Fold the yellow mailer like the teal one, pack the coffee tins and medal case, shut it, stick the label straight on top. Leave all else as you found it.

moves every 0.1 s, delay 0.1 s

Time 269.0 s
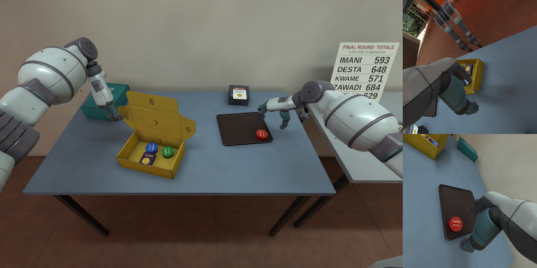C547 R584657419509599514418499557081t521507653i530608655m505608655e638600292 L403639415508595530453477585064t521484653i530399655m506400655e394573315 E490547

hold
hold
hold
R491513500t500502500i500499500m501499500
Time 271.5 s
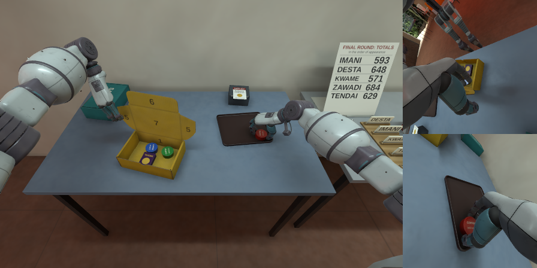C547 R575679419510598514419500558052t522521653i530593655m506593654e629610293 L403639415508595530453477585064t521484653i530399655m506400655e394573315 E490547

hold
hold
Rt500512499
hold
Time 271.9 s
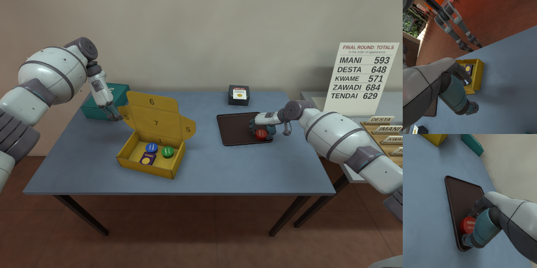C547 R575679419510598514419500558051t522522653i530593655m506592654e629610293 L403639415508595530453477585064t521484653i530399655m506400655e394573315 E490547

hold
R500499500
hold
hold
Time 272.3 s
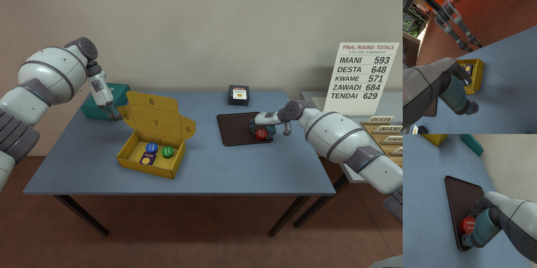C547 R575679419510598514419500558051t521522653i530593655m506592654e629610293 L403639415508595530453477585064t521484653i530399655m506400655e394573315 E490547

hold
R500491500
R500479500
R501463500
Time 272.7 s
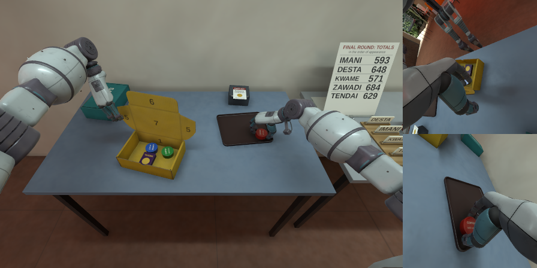C547 R575676419510598514419500558051t521522653i530593655m506592654e629609293 L403639415508595530453477585064t521484653i530399655m506400655e394573315 E490547

R498454498e514481502
R491453494
R481460487
R470476479
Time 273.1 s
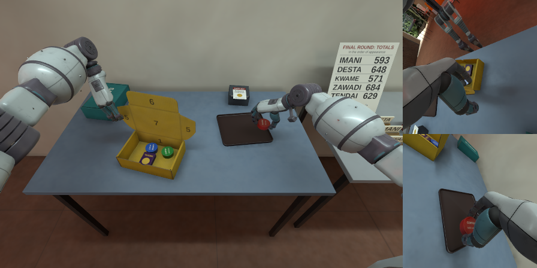C547 R573657417510598515419500558051t521522653i530593655m506592654e635602294 L403639415508595530453477585064t521484653i530399655m506400655e394573315 E490547

R462490474
R458498470
R458499470
R458500471500501500500
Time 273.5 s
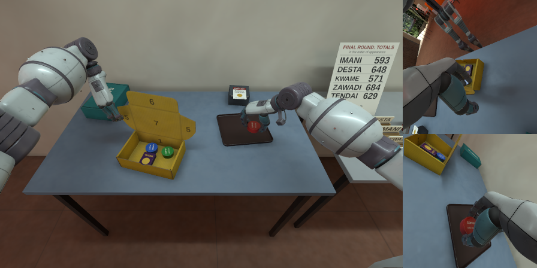C547 R556653405510598515419500558051t521522653i530593655m506592654e637603291 L403639415508595530453477585064t521484653i530399655m506400655e394573315 E490547

R458501470
R457500470
R457500470
R458500470
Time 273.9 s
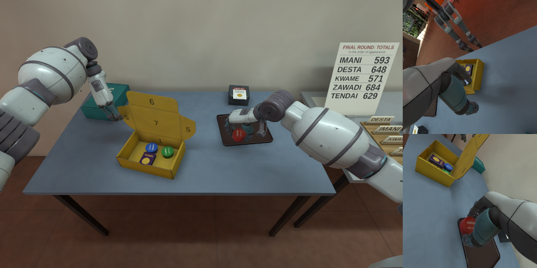C547 R538653392511598515419500559051t521522653i530593655m506592654e634608290 L403639415508595530453477585064t521484653i530399655m506400655e394573315 E490547

R458500471
R458499471
R457500470
R457500472500501501500
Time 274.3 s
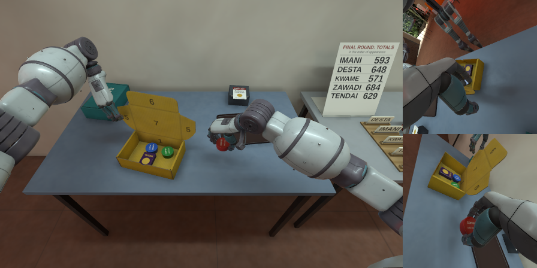C547 R519653379511598514419500559051t521522653i530593655m506592654e627615290 L403639415508595530453477585064t521484653i530399655m506400655e394573315 E490547

R456500474
R454500478
R452500483
R450501489
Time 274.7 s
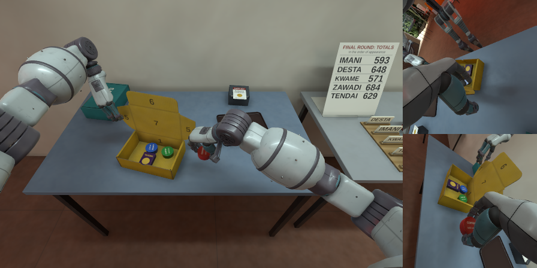C547 R499653368510598514420499560051t521522653i530593655m506592654e615624292 L403638415508595530453477585064t521484653i530399655m506400655e394573315 E490547

R449500496
R449500503
R449501509500501500500e452507520
R450502513
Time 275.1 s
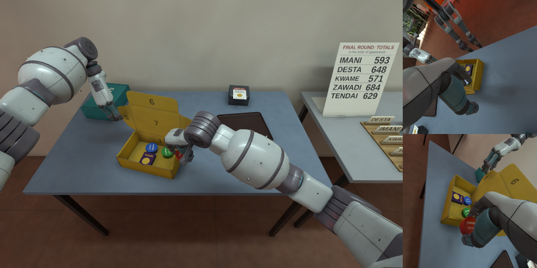C547 R477653368510599514420500560051t521522653i530593655m506592654e596631299 L403639415508595530453477585064t521484653i530399655m506400655e394573315 E490547

R453505515
R460518513
R469531510
R483542505
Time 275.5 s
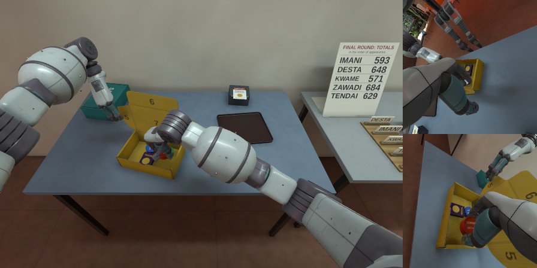C547 R458659374511599513420501560051t521522653i530593655m506592654e576632306 L404639415508595530453477585064t521484653i530399655m506400655e395573315 E490547

R495546502
R502538500
R502524499
R501514500
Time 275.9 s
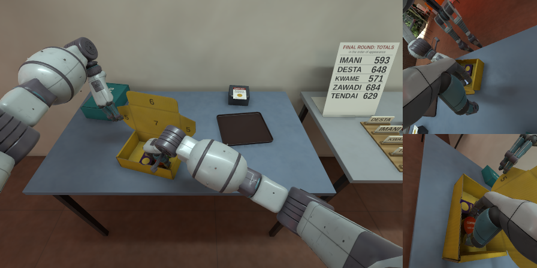C547 R455675375510599513420500561051t521522653i530593655m506592654e571637301 L403639415508595530453477585064t521484653i530399655m506400655e394573315 E490547

R501510499
R501505500
hold
Rt499512498i500492499m501497500
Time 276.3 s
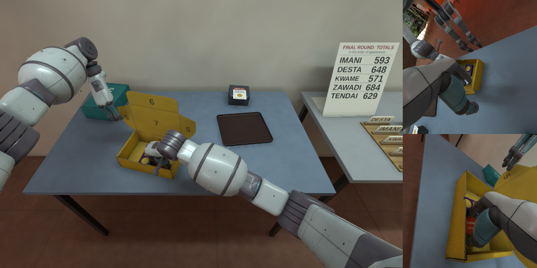C547 R455679375510599514420499560051t521521653i529592655m506592654e572638300 L403639415508595530453477585064t521484653i530399655m506400655e394573315 E490547

R500501500
hold
hold
Rt501506499i500496499m500498499
R500500500500500499500t501500500i500499500m500499500
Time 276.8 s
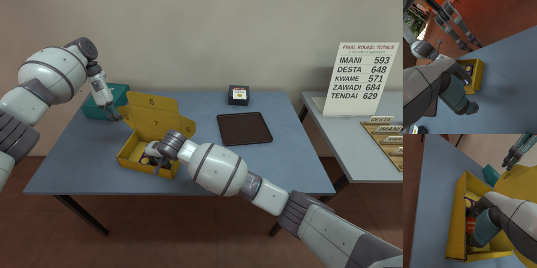C547 R455679375510599514420499561051t520522653i530593655m506593655e572638300 L403639415508595530453477585064t521484653i530399655m506400655e394573315 E490547

Rt500499500i500501500m500501500
Ri500501500
Rt500499500i500501500m500502500
Ri500502500m500502500
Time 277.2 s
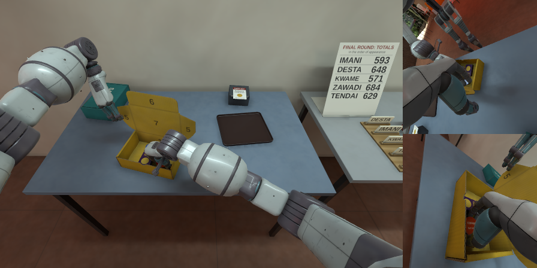C547 R455679375510598514420500561054t520520653i530594655m506594655e572638300 L403639415508595530453477585064t521484653i530399655m506400655e394573315 E490547

Rt500496500i500505500m500504500
Ri500506500
Rt500498500
Ri500503500
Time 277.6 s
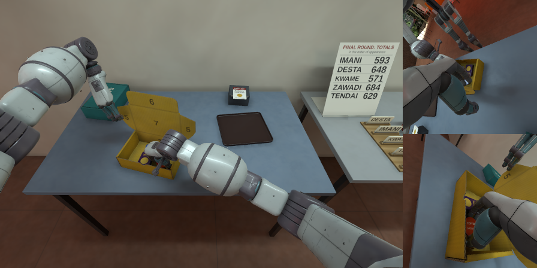C547 R455679375511598514420500560061t520516653i530598655m506598655e572638300 L403639415508595530453477585064t521484653i530399655m506400655e394573315 E490547

R500490500i500502500
R500471500e502492510
R499458499500499500500t501498500i500502500m500503500e502488515
R499455496500497500500t501499500i500501500e501487515
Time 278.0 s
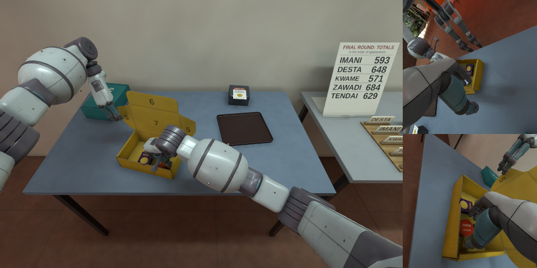C547 R455670375510598514420499560063t520516653i530600655m506598655e572636302 L403638415508595530453477585064t521484653i530399655m506400655e394573315 E490547

R502460494500493498500i500499500e505486516
R508464495500488497500i500499500
R516471495499485496500m500500499
R524478494499483496500
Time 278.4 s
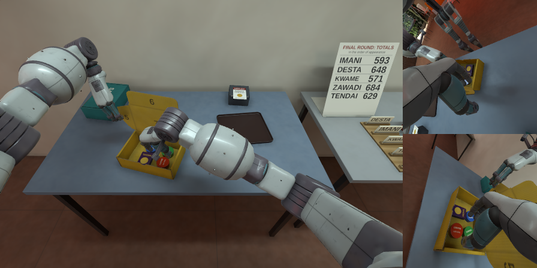C547 R457653372511598517413502549065t521516653i530600655m506601655e575630309 L403639415508595530453477585064t521484653i530399655m506400655e395573315 E490547

R530484494500483497500
R533488494500483497500
R534490495499483496500
R534491495499483496500
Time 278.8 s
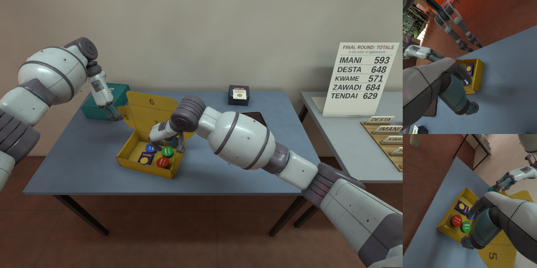C547 R468647370511597520404505528065t521516653i530600655m506601654e588622312 L403639415508595530453477585064t521484653i530399655m506400655e394573315 E490547

R534491495499483496500
R534491495499483496500
R534491497499483496500
R534491500499483496500
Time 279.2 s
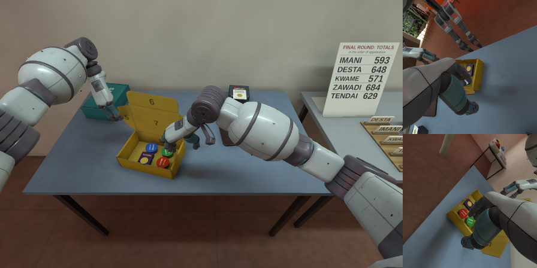C547 R484642367511596524401512499065t521516653i530600655m506601654e602614313 L403639415508595530453477585064t521484653i530399655m506400655e394573315 E490547

R530491509499484496500
R522492521499484496500
R513494530499483496500
R504496535500483496500
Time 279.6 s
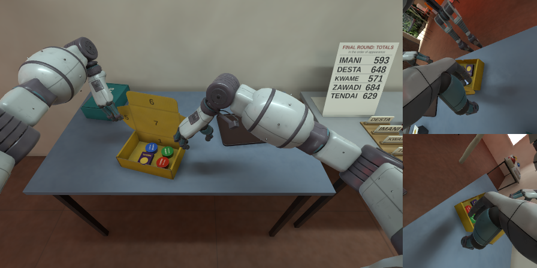C547 R495638373510596527405517475065t521516653i530600655m506601654e609606315 L403638415508595530453477585064t521484653i530399655m506400655e394573315 E490547

R498498536500483496500
R497498535500484496500
R498498526500488497500
R499498512501494499500
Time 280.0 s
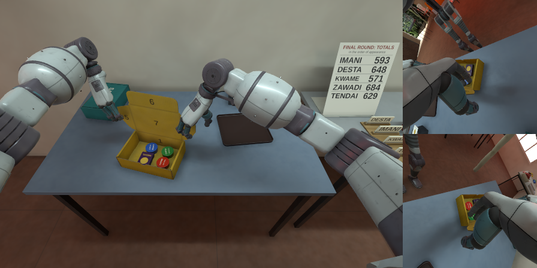C547 R495637388508595529415522452065t521516653i530600655m506601654e601600324 L403639415508595530453477585064t521484653i530399655m506400655e394573315 E490547

hold
hold
hold
hold
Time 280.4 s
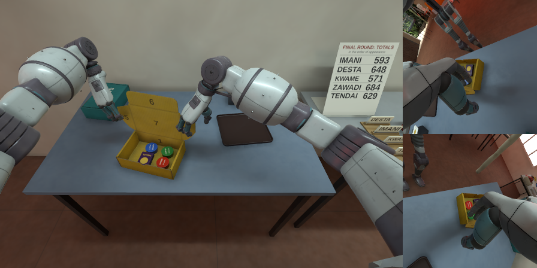C547 R495637390507595530417523449065t521516653i530600655m506601654e598599326 L403638415508595530453477585064t521484653i530399655m506400655e394573315 E490547

hold
R499501500
R500501500
hold
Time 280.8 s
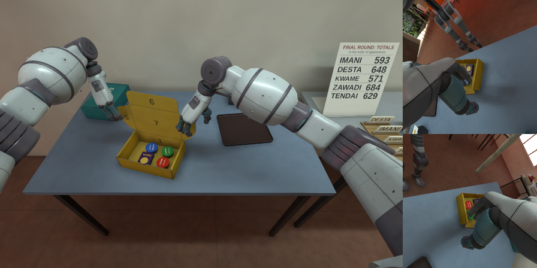C547 R495637390508595530417523449065t521516653i530600655m506601654e598599325 L403639415508595530453477585064t521484653i530399655m506400655e394573315 E490547

hold
hold
R498500501 L502501500
R496501501 L504501499
R495501501 L504501499
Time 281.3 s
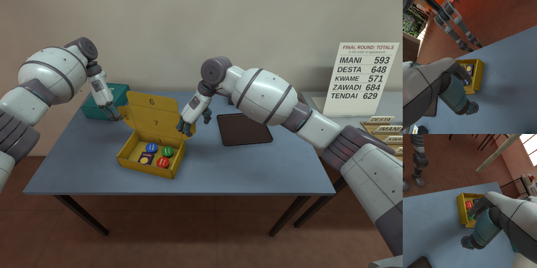C547 R495637390508595530417523450065t521516653i530600655m506601654e598599326 L404639415508595530453477585064t521484653i530399655m506400655e394573315 E490547

R496500502 L504500499
R496500502 L504500500
R496501502 L504501500
R496501502 L505501499
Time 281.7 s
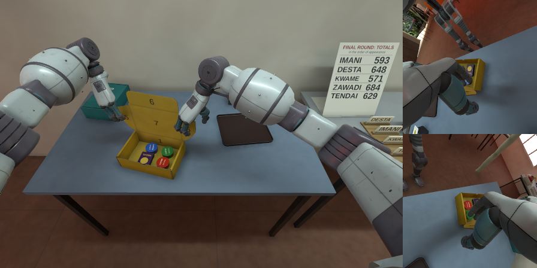C547 R493637390508595530417523449065t521516653i530600655m506601654e596599326 L406639414508595530453477585064t521484653i530399655m506400655e394574314 E490547

R496501502 L505500499
R496501501 L504500499
R495501501 L504501499
R495500501 L504501499
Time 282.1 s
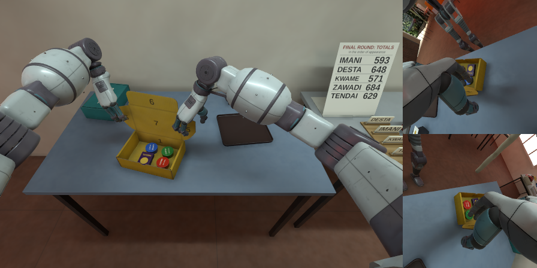C547 R491638391508595530417523450065t521516653i530600655m506601654e594600327 L408639414508595530453477585064t521484653i530399655m506400655e394575314 E490547

R496500501 L504501500
R497501502 L504501500
R496501502 L505501499e498499499
R496501501 L505501499
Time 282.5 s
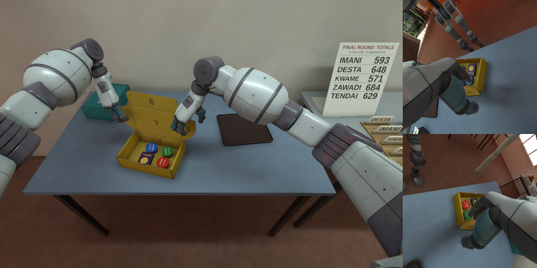C547 R489638392508595530417523449065t521516653i530600655m506601654e593600328 L409639414508595530453477585064t521484653i530399655m506400655e394576314 E490547

R496501501 L504500499
R496501501 L504501499
R495500502 L504501499
R495500502 L504501500
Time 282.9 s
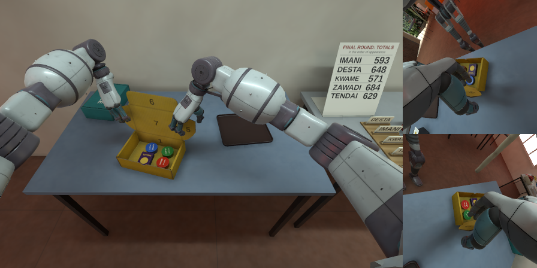C547 R487638392508595530417523450065t521516653i530600655m506601654e591600328 L411640413508595530453477585064t521484653i530399655m506400655e393576314 E490547

R496501501 L504501499
R496501501 L505501499500501500500
R496500502 L505500499
R496500502 L504500500
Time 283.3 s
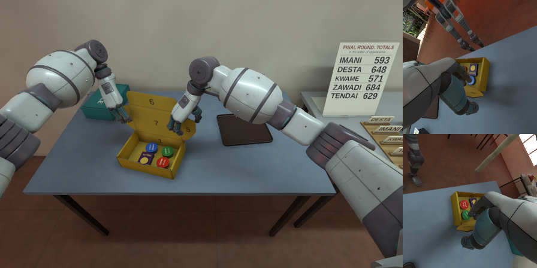C547 R485639393508595530417523449065t521516653i530600655m506601654e589600329 L413640413508595530454477586064t521484653i530399655m506400655e393576313 E490547

R496501502 L504501499
R495501502 L504501499
R496500501 L504500500
hold
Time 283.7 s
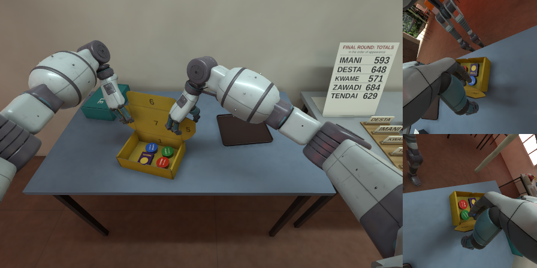C547 R484639394508595530417523450065t521516653i530600655m506601654e587600330 L415641413508595530454477586064t521484653i530399655m506400655e394577313 E490547

R499500500
hold
hold
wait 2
R501499500 L499500499
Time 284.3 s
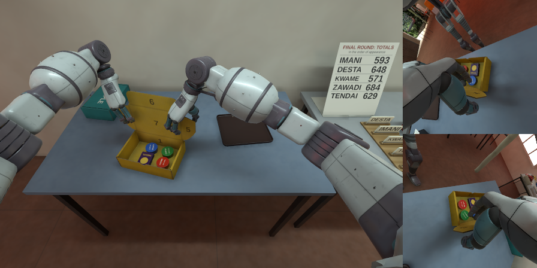C547 R483639394508595530417523450065t521516653i530600655m506601654e587600330 L416640413508595530454477586064t521484653i530399655m506400655e394577313 E490547

L498499499
hold
hold
hold
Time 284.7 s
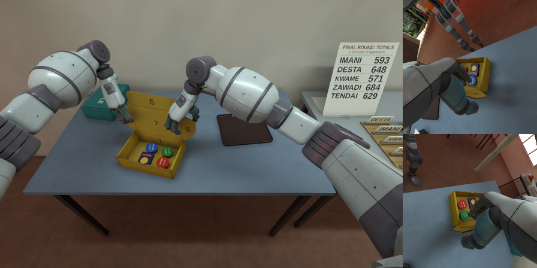C547 R483639394508595530417523450065t521516653i530600655m506601654e587600330 L415640413508595530454477586064t521484653i530399655m506400655e393577313 E490547

R498500501 L502501500
R496500501500501500500t500502500i500498500m500499500 L503501499501499500500t500496500i500502500m500502500
R494500498502507501500t500505500i500495500m500495500 L504500495502493497500t500493500i500505500m500506500
R493500495505514503500 L503499492502486494500
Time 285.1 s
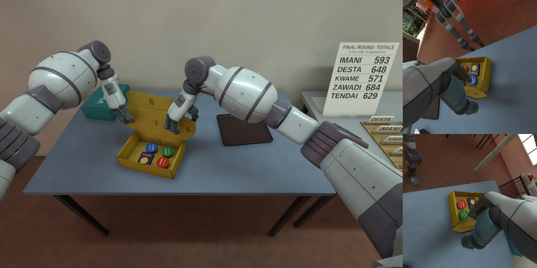C547 R482639394508595530416523451064t521516653i530600655m506600654e586600330 L416640412508595531452477585061t521482653i530400655m506401655e393578312 E490547

R494498496505517505500t500505500i500495500m500495500 L502499493501483493500t500495500i500505500m500506500
R497497499503517506500t500504500i500495500m500496500 L502497498499482493500t500496500i500506500m500506500
R499498499502517507500t500504500i500495500m500496500 L501497499498483493500i500506500m500506500
R500500497502517507500t500499500i500494500m500496500 L500499497498483494500t500502500i500506500m500501500
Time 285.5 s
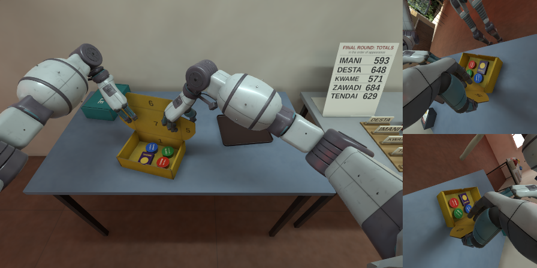C547 R480638394509594533405518476052t521521653i530593655m506594654e590604327 L417639411508594533430482569049t521477653i530407655m506407655e386583307 E490547

R498498495502516506500i500494500m500495500 L499499494499483494500i500506500e482510482
R496497493502517506500i500494500 L498497492499483493500t502502500i500506500
R494497492502517506500i500494500m499495500 L499497490499482493500i500507500
R493498492503517506500i500494500m499494500 L502498490499482493500i500507500m499501499
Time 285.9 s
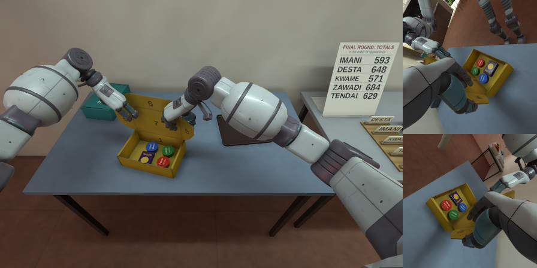C547 R479637391509594533400509501049t519519653i530586655m507592655e593609321 L417638408508594532414490550048t519479653i530415655m507407655e380587299 E490547

R491498493503517506500i500494500 L505498490499484493500i500507500
R488498494502515506500i500494500m500494499 L507498489499486494500i500507500
R486499495502510504500i500494500m500494499 L509499489500490496500i500507500
R486500496501505502500i500494500m500495500 L510500490500495497500i500507499
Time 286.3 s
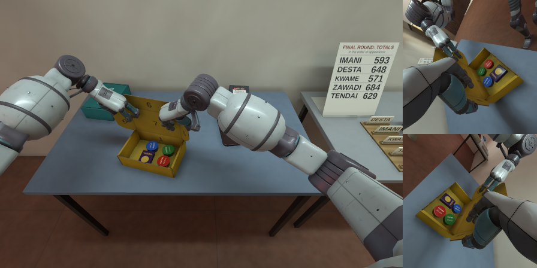C547 R474636388509594533403501524045t520517653i530579655m506585654e592615317 L419638403508594533404498528045t520482654i530423655m506409654e373594290 E490547

R487500497i500494500m500495500 L510501492t501492499i500504498m500501500
R490500499i500494500m500496500 L509500495t502479497i499509496m500505499
R494500501m500495500 L506500497t503468494i499514494m500509498
Rm500495500 Lt503468492i499515494m500509497
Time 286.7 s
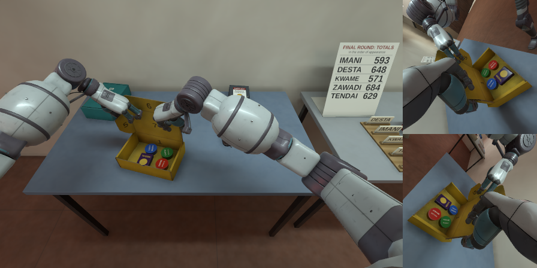C547 R470636387508594533404499526040t520515653i530572655m506579654e588617317 L423637400509594533403500526033t521475653i530432652m506411654e371596286 E490547

Rm500495500 L501500500t502473493i500513496m500509498
R501501499m500495500 L500500501i500509498m500507499
R503502499m500495500 L498501501t501482495i500510497m500506500
R504502499t501512499i500495498m500499499 L496501501t502480494i499513496m500506500
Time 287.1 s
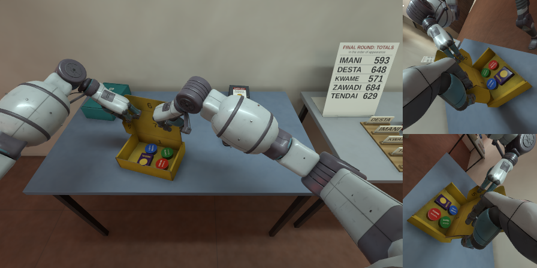C547 R470636387509594533404499526036t521516653i530570655m506573654e588617317 L423638400509594533403500526007t522460651i530441650m506422651e372596286 E490547

R503502499t502523497i500488496m500497498 Lt502478492i499514495m500506499
Rt503533494i499482493m500495497 L500501500t503477492i499515495m500506499
Rt503532493i499484493m500494497 Lt503475491i500516494m500505499
R499500501t502524494i500489496m500492498 Lt504474491
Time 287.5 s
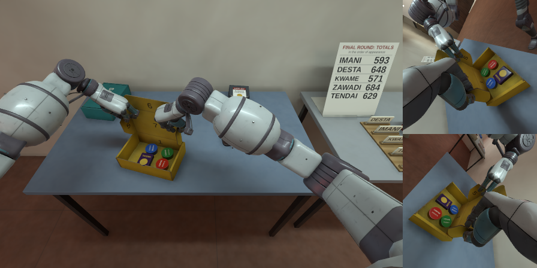C547 R471637387509594533404499527007t523535651i529556650m506568652e589617317 L422638400509594533403500526003t521460652i528443652m506429651e371596286 E490547

Rt501518495i500490497m500493499
Rt501520494i500489496m500495499
Rt501524493i498486495m500494499
Rt502526492i500486494m500494499
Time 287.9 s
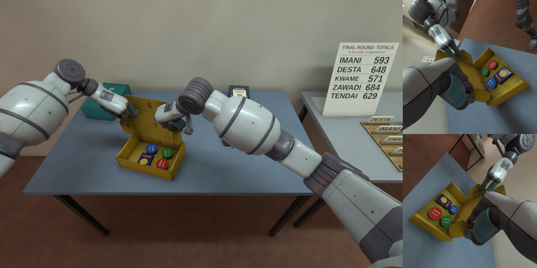C547 R471637387509594533404499527001t522537652i528555651m506561650e589617317 L422638401509594533403500526002t521460652i529444652m506431650e371596286 E490547

Rt502527492m500494500
Rt502527491i499486493
hold
R497503499502499499500t502527491m501498499 L504504498502501500500
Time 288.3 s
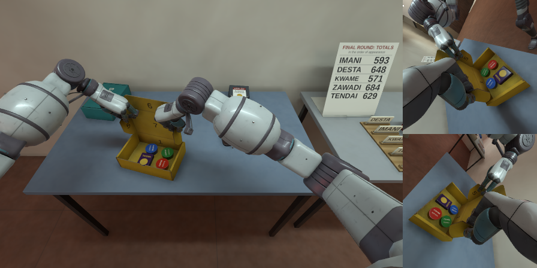C547 R471636387509594533404499527000t523537652i529555652m506556651e589617317 L421638401509594533403500526002t521460652i529444652m506431650e371596286 E490547

R494505497504499498500i499485492 L506506494504501499500
R492508490508499497500 L504510487509500498500
R491512483513499496500 L500513481513501497500t504473490i500516492e480517462
R491516478517499495500 L497517477516501495500e479519453
